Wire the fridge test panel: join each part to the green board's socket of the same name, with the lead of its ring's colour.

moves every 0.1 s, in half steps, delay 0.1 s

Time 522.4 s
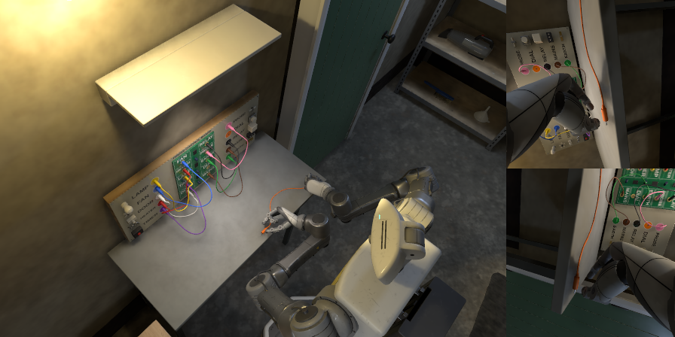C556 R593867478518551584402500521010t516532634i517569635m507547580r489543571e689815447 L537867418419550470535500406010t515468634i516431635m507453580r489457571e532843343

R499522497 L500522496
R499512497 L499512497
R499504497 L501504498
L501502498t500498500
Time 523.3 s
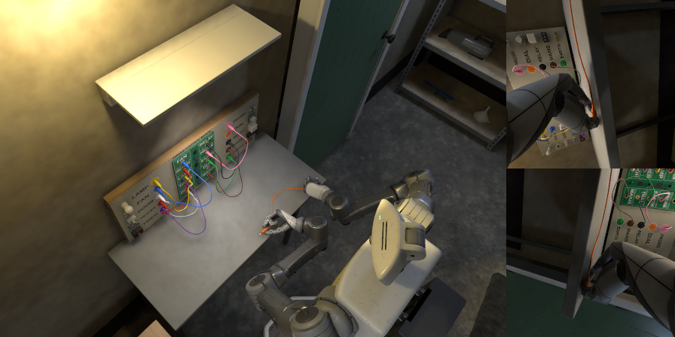C556 R593872478518551584402500520009t516533634i516569636m507547580r489543571e689817445 L537872417419550470535500406002t516463634i518438633m507453577r489457569e531843343

Rt501505500i501494500 Lt501483494i502512496m500500497r500500497
Rt501505500i501493500 Lt501483494m500500497r500500497
Rt501506499i501492499 Lt501483494m500500497r500499497
Rt501505499i501491499 Lt501483494i502513495m500500497r500499497
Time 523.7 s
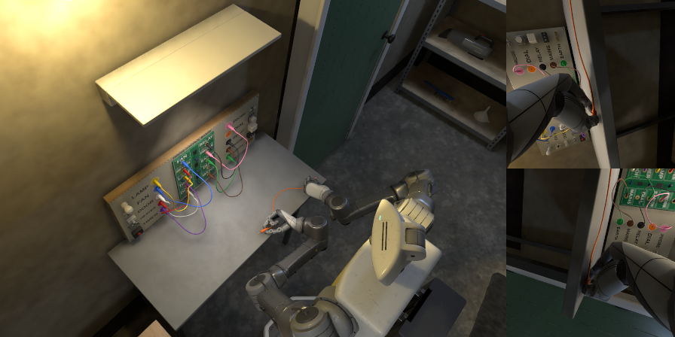C556 R593871478518551584402500520004t516536635i517566637m507547580r489543571e689817445 L537872417419551470535500406000t517462633i518439633m507452573r489457565e531843343

Rt501507498i501492498 Lt501482494m500500497r500499497
Rt502515495i503486494m500500497r500501498 Lt501482494m500500497
Rt502522492i504479491r500500497 Lt501482494m500499497r500499498
Rt502522492i504479491m500500496r500500497 Lt501482494r500498499
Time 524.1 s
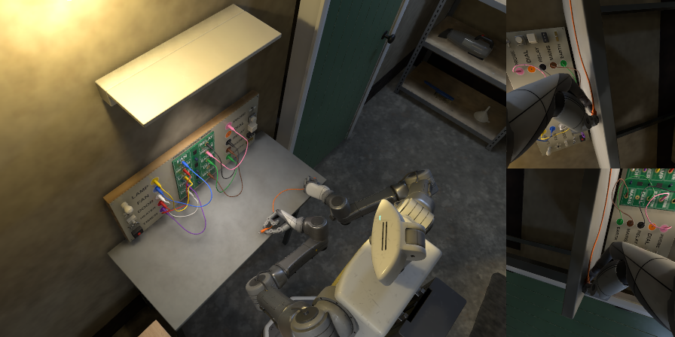C556 R593871478518551584402500520001t516538635i517562636m507547579r489543571e689817446 L537872417419551470535500406000t517462634i518439633m507452570r489455561e531843343

Rt502521493m500500497r500500497 L499502497t501483494
R501496498t502520493m500500497r500500497 L499496497t501483494
R502488497t502520493m500500497r500500497 L499488497t501483494
R502472497t502520492m500500497r500500497 L499472497t501486495i502510497
